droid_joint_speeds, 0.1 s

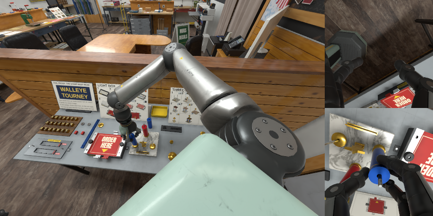R joints 98 23 -120 105 -61 1 103, 476 -101 157, -1 2 -100, 40 92 1, 30, tips 0 -24 144, 23 5 146, 0 24 146, -23 1 146. L joints 116 75 -128 115 -76 1 -49, 420 423 223, 0 0 -100, 100 4 0, 56, tips 0 37 145, 23 -95 136, 0 -36 147, -23 -95 136. Torso joints 907. Base. Camera 116 -48 781, 51 -42 -75, -63 -77 0

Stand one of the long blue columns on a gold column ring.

[-0.04, -0.06, -0.10, -0.06, 0.11, -0.03, -0.01, 0.88, 0.000, 0.000, 0.000, 0.000, 0.000, 0.000, 0.000, 0.000, 0.000, 0.000, 0.000, 0.000, 0.02, 0.01, 0.01, 0.01, -0.03, 0.01, 0.00, 0.56, 0.000, 0.000, 0.000, 0.000, 0.000, 0.000, 0.000, 0.000, 0.000, 0.000, 0.000, 0.000, -0.008, 0.000, 0.000, 0.00]
